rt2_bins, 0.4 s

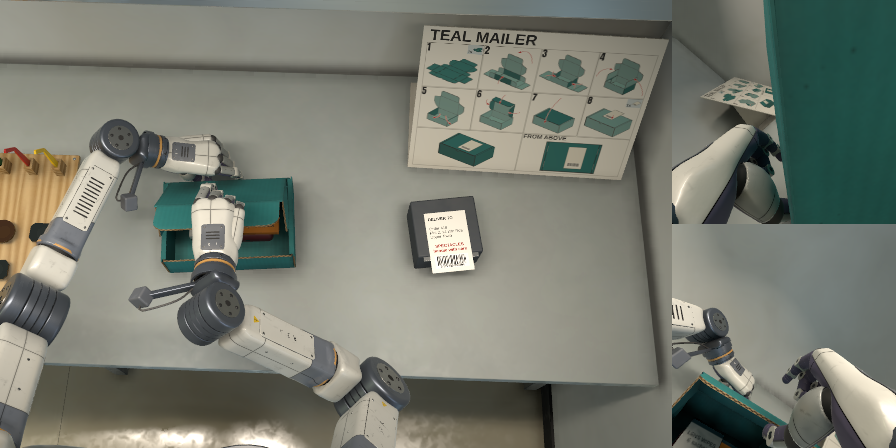R 530 -7 1067, 53 4 -84, 84 6 54, 37, tips 15 11 124, 15 83 125, 6 43 74, -10 40 66, -21 39 60. L 670 18 877, 10 -34 -94, -1 94 -34, 32, tips 15 -15 125, 15 -80 125, 7 -43 74, -10 -40 66, -22 -39 59. Base. Camera 104 -215 2201, 34 1 -94, 4 -100 0

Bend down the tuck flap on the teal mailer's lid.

0 141 128 127 126 144 128 156 128 128 128 128 128 128 128 128 128 128 128 128 128 128 128 128 128 128 128 128 128 171 128 128 128 128 128 128 128 128 128 128 128 128 128 128 128 128 128 128
